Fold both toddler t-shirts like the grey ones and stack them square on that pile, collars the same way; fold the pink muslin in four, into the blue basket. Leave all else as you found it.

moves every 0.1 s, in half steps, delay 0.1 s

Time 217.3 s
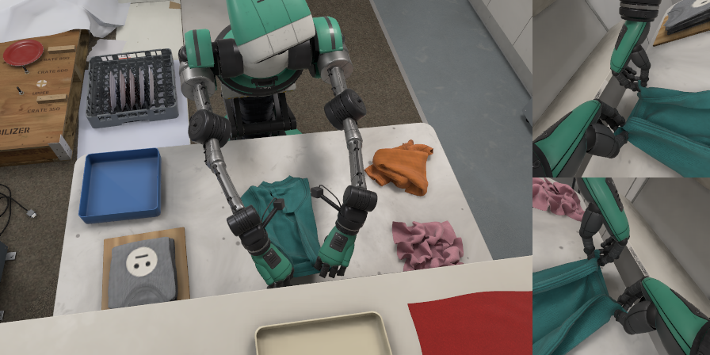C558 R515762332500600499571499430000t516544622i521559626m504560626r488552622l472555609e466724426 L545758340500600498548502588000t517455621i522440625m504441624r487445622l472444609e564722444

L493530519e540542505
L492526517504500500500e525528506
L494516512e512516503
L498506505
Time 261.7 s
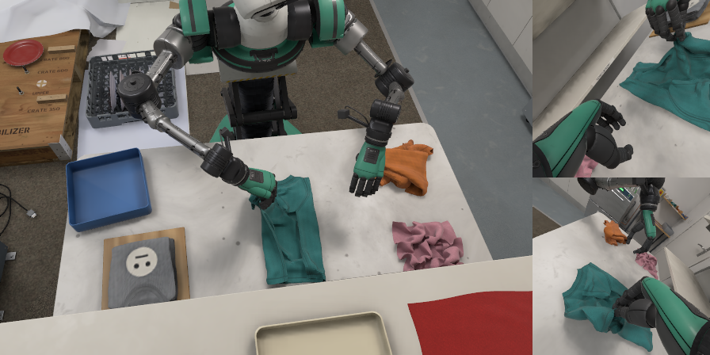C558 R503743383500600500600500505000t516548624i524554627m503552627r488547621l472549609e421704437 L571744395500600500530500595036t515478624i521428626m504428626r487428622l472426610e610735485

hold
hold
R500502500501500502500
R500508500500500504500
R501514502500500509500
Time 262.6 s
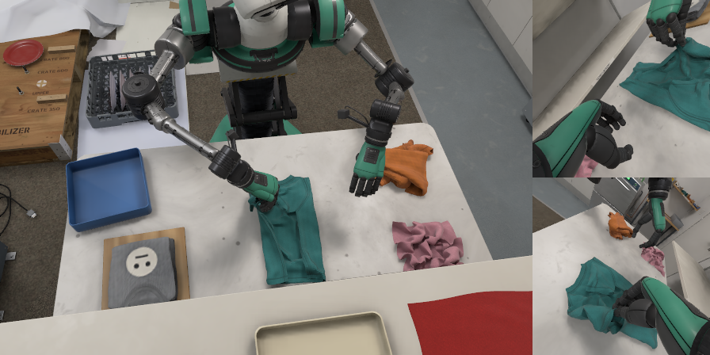C558 R503748383490599500599510506000t516548624i524554627m503552627r488547621l472549609e424703436 L571744395500600500530500595036t515478624i521428626m504428626r487428622l472426610e610735485

R523512502499500516500
R529510506500500518500
R531508505499500516500
R534510506499500516500
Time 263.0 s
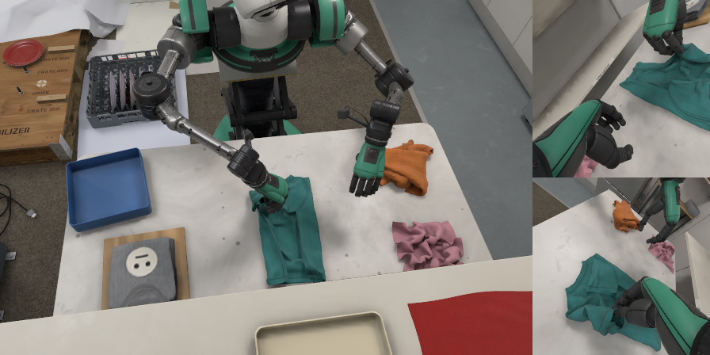C558 R508750384477597499597523506000t516548624i524554627m503552627r488547621l472549609e431701434 L571744395500600500530500595036t515478624i521428626m504428626r487428622l472426610e610735485

R533510504499500516500
R530510503499500516500
R526512503499500516500
R526514503499500516500
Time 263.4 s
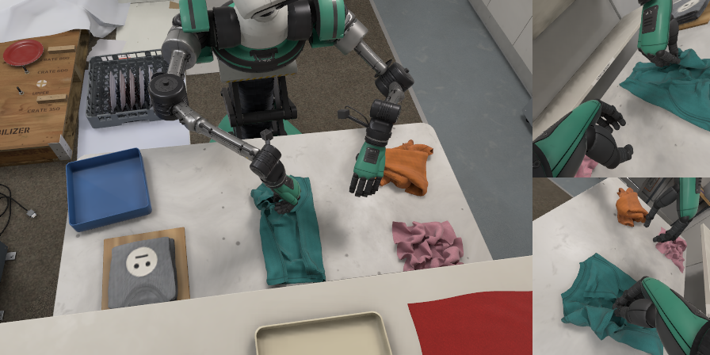C558 R514753384466594499594534505000t516548624i524554627m503552627r488547621l472549609e442700432 L571744395500600500530500595036t515478624i521428626m504428626r487428622l472426610e610735485

R524516504499500516500
R522516505499500516500
R522516505499500516500
R522518505497500517500
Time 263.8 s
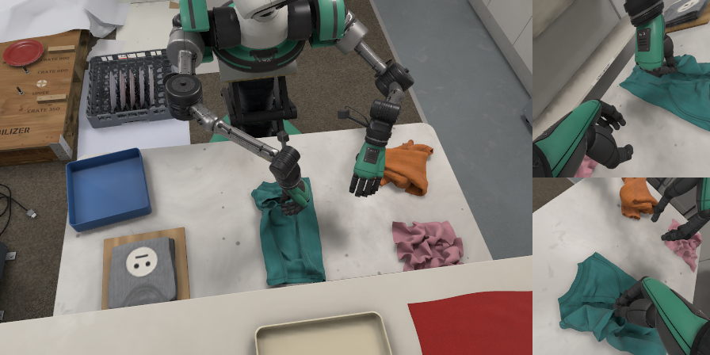C558 R519756385454589498589546505000t516549624i524554627m503552627r488547621l472549609e452699432 L571744395500600500530500595036t515478624i521428626m504428626r487428622l472426610e610735485

R522518505498500519500
R521518503500500518500
R521520503499500516500
R520518504498500514500
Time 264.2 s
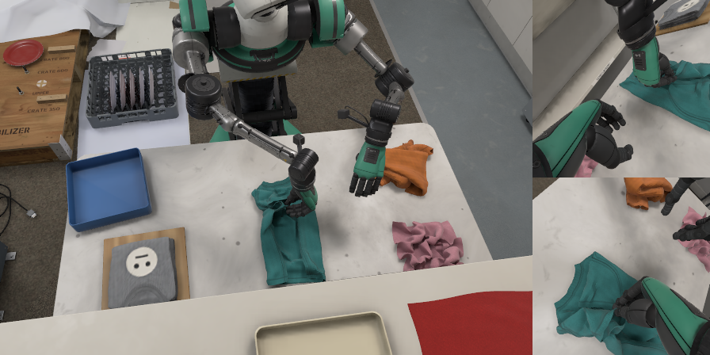C558 R523760386443582498582557505000t516549624i524554627m503552627r488547621l472549609e464700434 L571744395500600500530500595036t515478624i521428626m504428626r487428622l472426610e610735485

R515514504499500512500
R510510502500500509500
R507508501499500507500
R504504503
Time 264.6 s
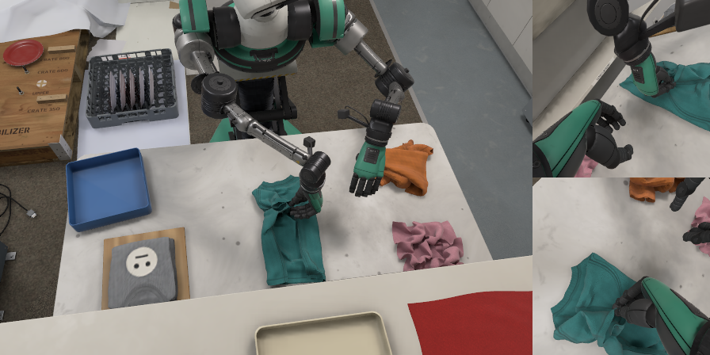C558 R526763387437577497577564504000t516549624i524554627m503552627r488547621l472549609e474703437 L571744395500600500530500595036t515478624i521428626m504428626r487428622l472426610e610735485

hold
hold
hold
R496502500
